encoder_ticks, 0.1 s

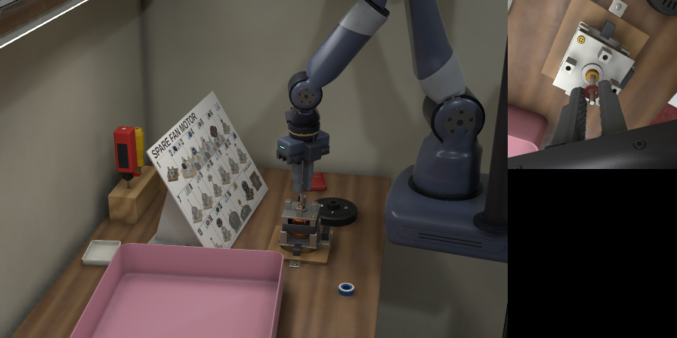R joints -20 27 116 0 37 57, 360 113 156, 0 0 -100, -59 -80 0, 16. Torso joints 572. Base. Camera -75 1651 912, 31 -86 -41, -94 -34 0
1816,2358,3362,2050,2471,2695,16,572,0,0,2048

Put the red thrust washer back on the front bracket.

1816,2361,3363,2050,2467,2695,14,572,0,0,2048
